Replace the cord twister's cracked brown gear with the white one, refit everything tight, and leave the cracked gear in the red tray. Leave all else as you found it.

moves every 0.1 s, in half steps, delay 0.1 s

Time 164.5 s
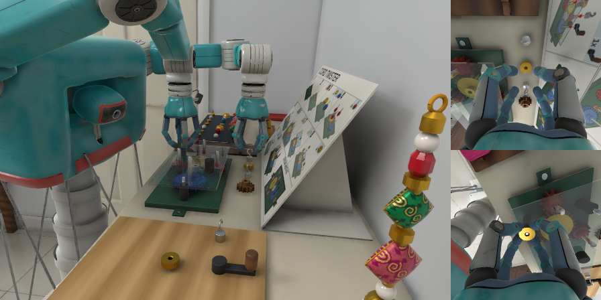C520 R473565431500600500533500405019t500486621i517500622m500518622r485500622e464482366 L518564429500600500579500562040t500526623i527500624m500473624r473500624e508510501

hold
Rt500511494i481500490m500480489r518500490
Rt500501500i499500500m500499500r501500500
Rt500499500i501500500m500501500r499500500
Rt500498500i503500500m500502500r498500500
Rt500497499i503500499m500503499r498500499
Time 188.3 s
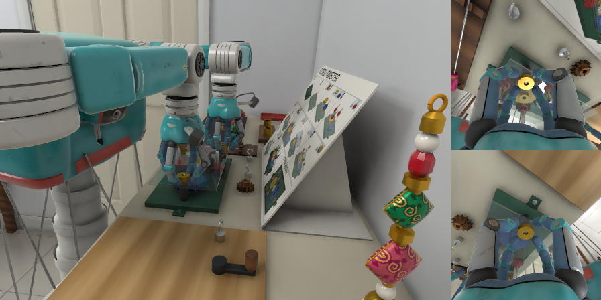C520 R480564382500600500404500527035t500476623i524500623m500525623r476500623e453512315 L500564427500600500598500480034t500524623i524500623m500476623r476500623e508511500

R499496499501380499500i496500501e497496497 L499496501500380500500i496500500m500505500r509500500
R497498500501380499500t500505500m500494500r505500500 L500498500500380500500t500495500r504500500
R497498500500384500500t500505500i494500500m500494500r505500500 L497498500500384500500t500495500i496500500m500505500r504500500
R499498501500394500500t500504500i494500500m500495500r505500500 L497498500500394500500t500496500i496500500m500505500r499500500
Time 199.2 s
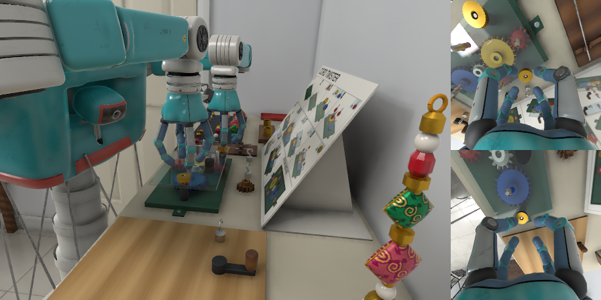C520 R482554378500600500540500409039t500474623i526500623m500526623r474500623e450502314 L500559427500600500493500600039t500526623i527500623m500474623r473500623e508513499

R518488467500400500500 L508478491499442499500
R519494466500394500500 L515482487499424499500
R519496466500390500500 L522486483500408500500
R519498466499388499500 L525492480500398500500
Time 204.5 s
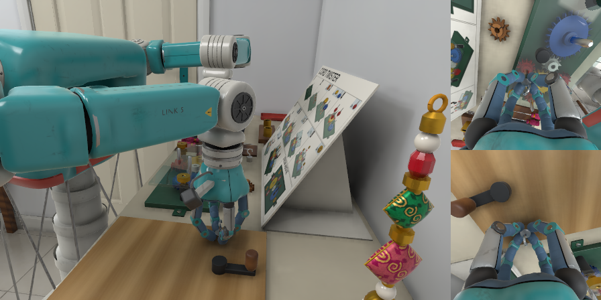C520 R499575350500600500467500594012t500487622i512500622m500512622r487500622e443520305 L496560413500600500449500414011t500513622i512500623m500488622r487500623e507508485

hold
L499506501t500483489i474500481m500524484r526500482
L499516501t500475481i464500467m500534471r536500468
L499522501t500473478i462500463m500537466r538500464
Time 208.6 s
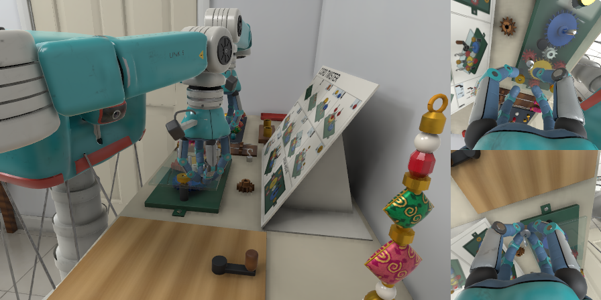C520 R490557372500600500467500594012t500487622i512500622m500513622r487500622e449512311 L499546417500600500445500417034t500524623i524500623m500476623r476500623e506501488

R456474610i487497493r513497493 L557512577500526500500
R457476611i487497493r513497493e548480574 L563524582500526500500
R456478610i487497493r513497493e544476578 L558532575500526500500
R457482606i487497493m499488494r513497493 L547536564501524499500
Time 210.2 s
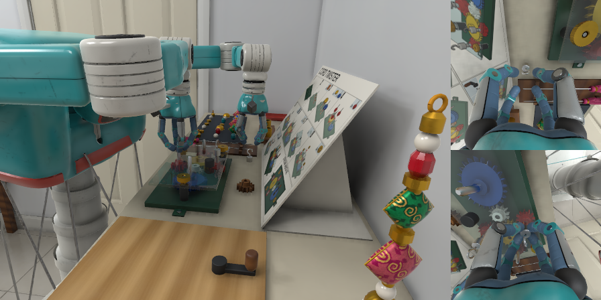C520 R473561417500600500467500594012t500487622i512500622m500513622r487500622e468512345 L519564442500600500421500438034t500524623i524500623m500476623r476500623e507512514

Ri487497493m499488494r513497493
Ri487497493m499488494r513497493
R497498500i487497493m499488494r513497493
Ri487497493m499488494r513497493
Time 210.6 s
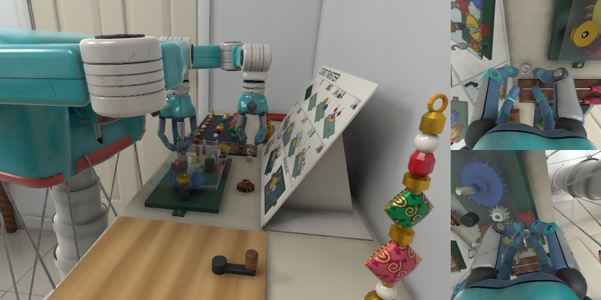C520 R473561416500600500467500594012t500487622i512500622m500513622r487500622e468512345 L519563442500600500421500438034t500524623i524500623m500476623r476500623e507512514

R500498500i487497493m499488494r513497493
R500498500i487497493m499488494r513497493
Ri487497493m499488494r513497493
Ri487497493m499488494r513497493
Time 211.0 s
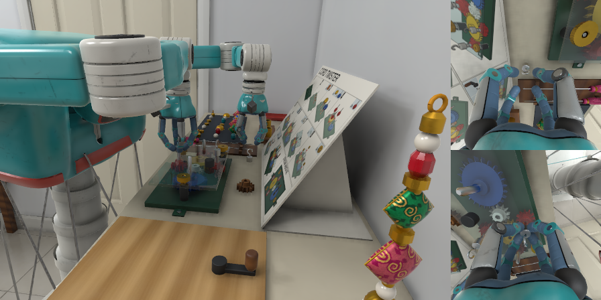C520 R473562416500600500467500594012t500487622i512500622m500513622r487500622e468512345 L519563442500600500421500438034t500524623i524500623m500476623r476500623e507512514

R497502500t500515491i479497486m499479487r521497487
R497512500t500520487i473497479m499473480r528497480
R499518501i473497479m499472480r528497480
R497524500t500522484i470497476m499470476r531497476
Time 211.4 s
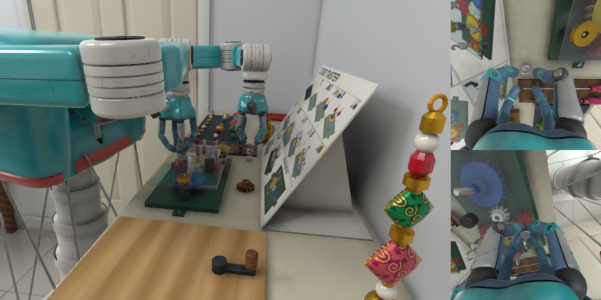C520 R473562416500600500467500594010t500488621i511500621m500512621r488500622e468512344 L519563442500600500421500438034t500524623i524500623m500476623r476500623e507512514

R499526499t500524482i468500473m500466471r534500470
R499524499t500526480i465500469m500464467r537500466
R497516500t500526480
R497504500r536500467
R499496501
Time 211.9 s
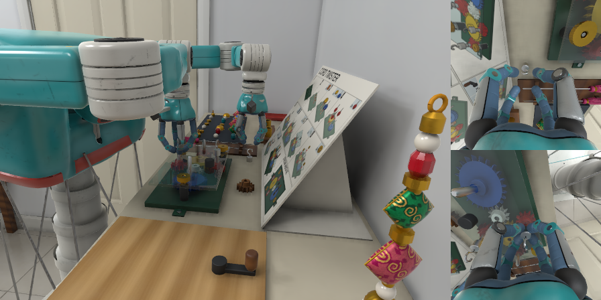C520 R473563416501600500467500594010t500488621i511500620m500511621r488500621e468513344 L519563442500600500421500438034t500524623i524500623m500476623r476500623e507512514

R499490501
R497488500
Rt500522485i470500476m500469475r531500475
Rt500520487i472500479m500471478r529500478
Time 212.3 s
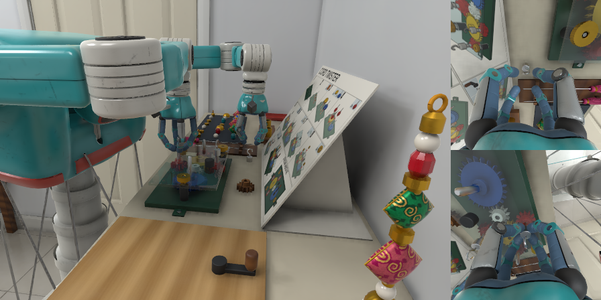C520 R473562416500600500467500594010t500488621i511500621m500511621r488500621e468512345 L519563442500600500421500438034t500524623i524500623m500476623r476500623e507512514

Rt500519487i473500480m500472479r528500479
Rt500521485i470500476m500469475r531500475
R499496501t500522485 L499506501
R499498501t500520486i472500478m500471477r529500477 L500518503
R499500501t500511494i484500491m500484491r517500491 L499536501
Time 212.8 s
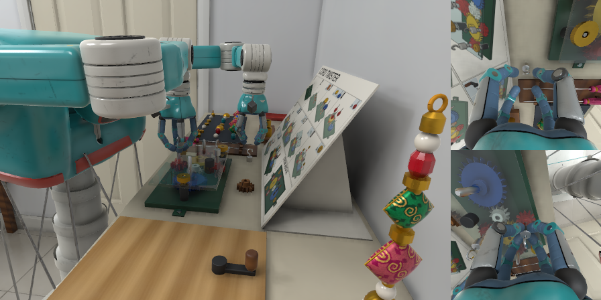C520 R473562416500600500467500594010t500488621i511500621m500511621r488500621e468512345 L519564442500600500421500438034t500524623i524500623m500476623r476500623e507512514

Rt500499500i499500500m500499500r501500500 L499550501
R497496500t500498500i501500500m500501500r499500500 L499548501
Rt500498500i502500500m500502500r498500500 L497532500
Rt500497499i503500499m500503499r497500499 L497514500t500492500i492500500m500508500r508500500
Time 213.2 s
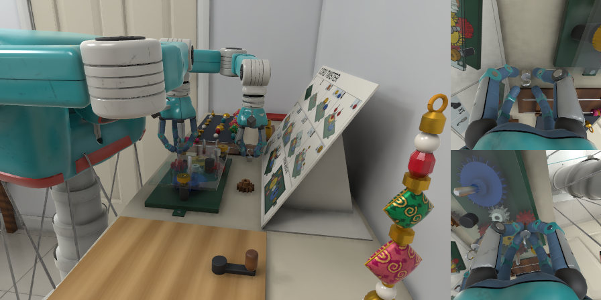C520 R473562416500600500467500594015t500485622i513500622m500514622r486500622e468512345 L519575443500600500421500438034t500524623i524500623m500476623r476500623e507518514

R500498500t500493500i508500500m500508500r492500500 L499504501t500489500i489500500m500512500r512500500
R500498500t500492501i509500501m500509500r492500500 L499500501t500488500i488500500m500512500r512500500
Rm500508501r493500501 Lt500497500i496500499m500503499r503500499
R497490500 Lt500494497i490500495m500510495r510500495
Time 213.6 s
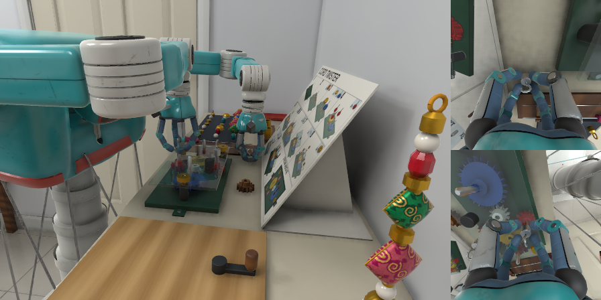C520 R473562416500600500467500594026t500480622i519500622m500519622r480500622e468512345 L519576443500600500421500438016t500514623i516500623m500485624r485500624e506519515

R497478500t500498501i503500501 Lt500489493i483500490m500518489r517500490
R497458500 Lt500485491i479500487m500523486r522500487
R499436501 Li480500488m500521488r520500488
R503432491
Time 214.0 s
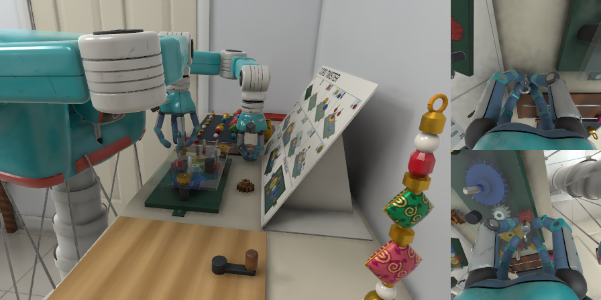C520 R473557416500600500467500594034t500476623i524500623m500524623r477500623e468510345 L519576443500600500421500438011t500512622i513500622m500487622r489500622e506519515

R505444474500498500500
R513464449500496500500 Lm500521487
R522482422500492500500
R530496402500490500500
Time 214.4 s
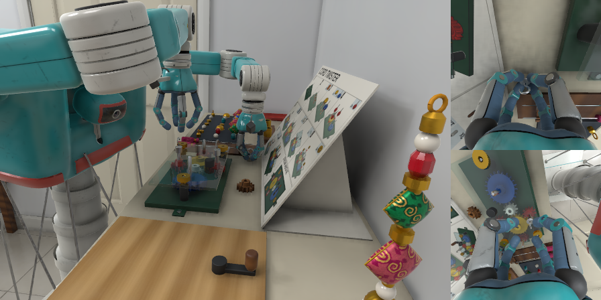C520 R475546411500600500465500594034t500476623i524500623m500524623r477500623e466504340 L519576443500600500421500438011t500511622i513500622m500487622r489500622e506519515

R533504388500488500500
R534506383500486500500
R536508382499486499500e444512419
R537508380499486499500e443506429
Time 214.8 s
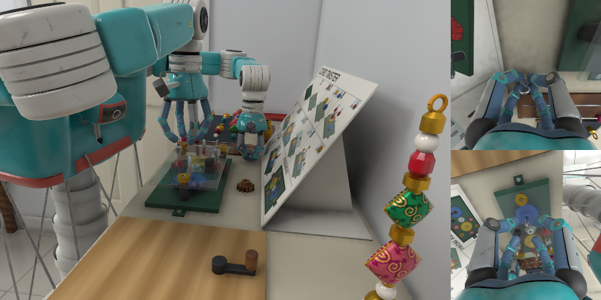C520 R483547384500600501456499590034t500476623i524500623m500524623r477500623e453508316 L519576443500600500421500438011t500511622i513500622m500487622r489500622e506519515

R536508382500484500500
R536508382500484500500
R536508382499486499500
R531512389499488499500
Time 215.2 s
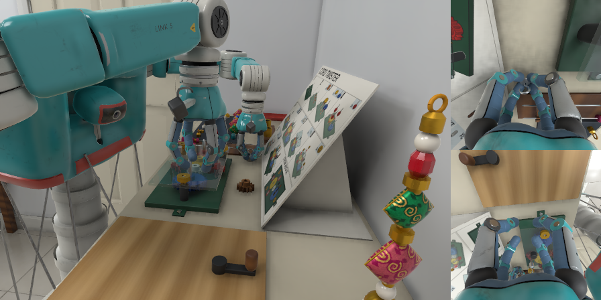C520 R490549361500600501447499585034t500476623i524500623m500524623r477500623e444509307 L519576443500600500421500438011t500511622i513500622m500487622r489500622e507519515

R529518398499488499500
R526526415499490499500
R518536440500494500500 Lm501521487r518500490
R509542467500496500500
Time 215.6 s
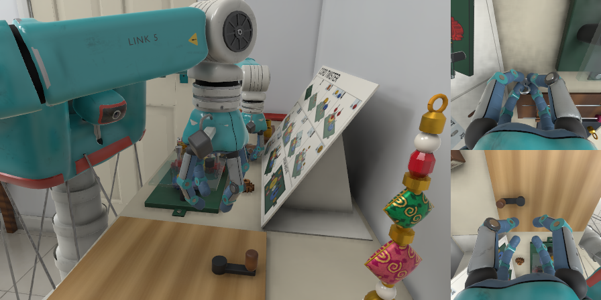C520 R497554338500600500440500580034t500476623i524500623m500524623r477500623e437512300 L519576443500600500421500438011t500511622i513500622m500487622r489500622e507519515

R503540486
R500526497499500499500
R499510501
hold
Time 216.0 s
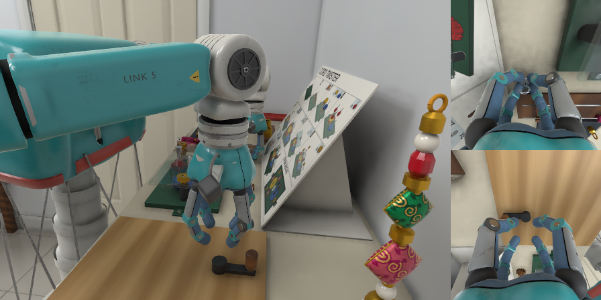C520 R499562333500600500439500579034t500476623i524500623m500524623r477500623e436516299 L519576443500600500421500438011t500511622i513500622m500487622r489500622e507519515

hold
R499510499
R497526494
R497546494e493516496
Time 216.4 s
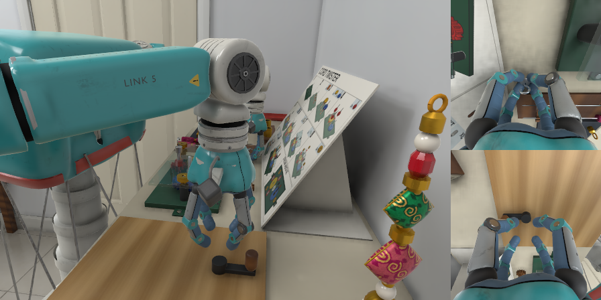C520 R499563333500600500439500579034t500476623i524500623m500524623r477500623e435517299 L519576443500600500421500438011t500511622i513500622m500487622r489500622e507519515

R499558499
R499546501
R499526501t500505500i496500500m500497500r503500500
R499508501t500512500i488500500m500489500r511500500 Li480500488m501521487r518500489
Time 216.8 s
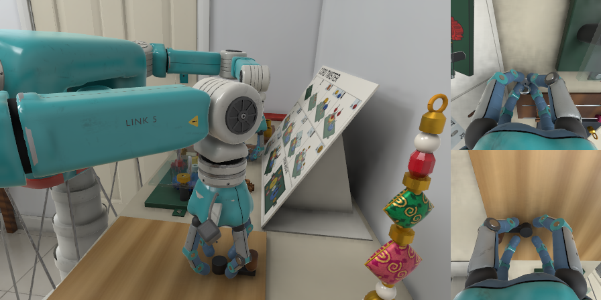C520 R499575333500600500439500579034t500476623i524500623m500524623r477500623e435521299 L519576443500600500421500438011t500511622i513500622m500487622r489500622e507519515

R497502500t500512500r511500500 Lm501521487
Rt500506499i495500500m500490500r508500500 Lm501521487
Ri497500498m500499499r502500498 Lm501521487
Rt500515492i481500489m500482490r519500489 Lm501521487
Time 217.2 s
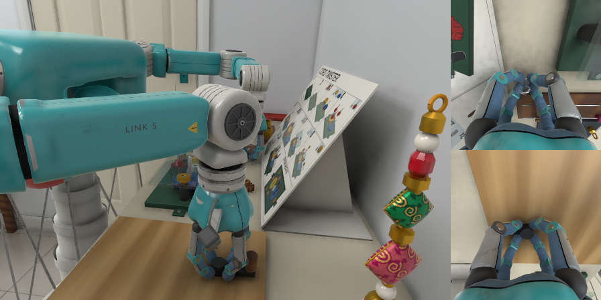C520 R499575333501600500439501579021t500483625i517500624m500517624r482500624e435521299 L519576443500600500421500438011t500511622i513500622m500487622r489500622e507519515

Rt500525484i467500476m500469477r532500476 Lm501521487
Rt500532476i460500464m500461465r539500465 Lm501521487
Ri461500465m500463467 Lm502521487
R497498503i462500466m500464468r538500466 Lm502521487
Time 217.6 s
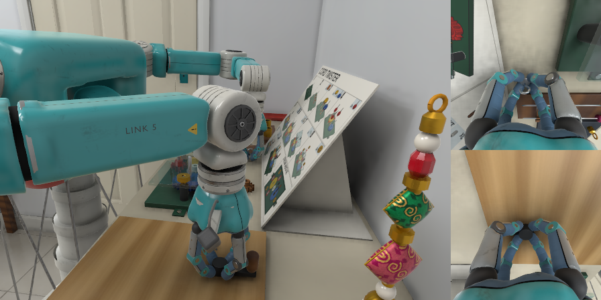C520 R499576333500600500439500579016t500485623i515500622m500514622r485500622e435522299 L519576443500600500421500438011t500511622i513500622m500487622r489500622e507519515

R493494513i462500467 L500488500m502521487
R491486527 L497476500m502521486r518500488
R484472554 L494460500500496500500m502521486
R478460578 L490448499500488500500m502521487
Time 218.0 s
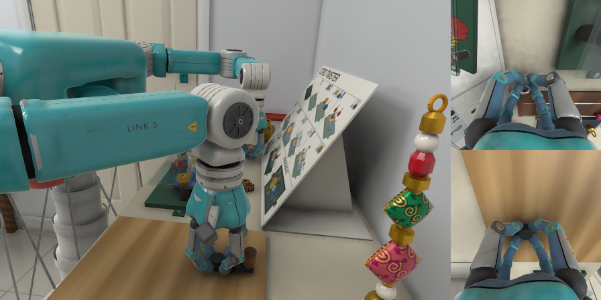C520 R498575335500600500439500579015t500485623i514500622m500514621r485500622e435521299 L519574443500600500421500438011t500511622i513500622m500487622r489500622e507518515

R474450597 L474442495501468499500m502521487r518500489
R471446605 L455442490501448499500m502521487
R470446610 L435446485500432500500m502521487e501466487
R469446611e552474547 L419450481500420500500m502521487e501464482
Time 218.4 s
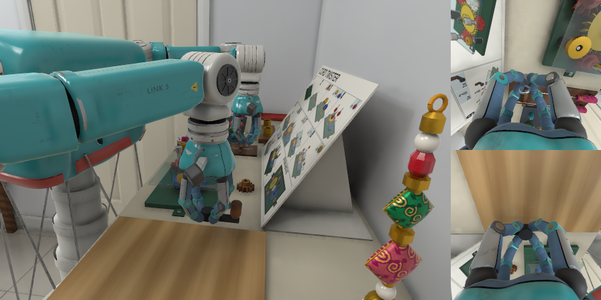C520 R493565355500600500439500579015t500485623i514500622m500514621r485500622e442519304 L514563441500600500437500422010t500511622i513500622m500488622r489500622e507512514

R467446610 L412456479500414500500m502521487e501464473
R468446608 L412460479499412499500m502521487
R470458601 L426480485500420500500m502521487
R477468591 L446496487499434501500m502521487
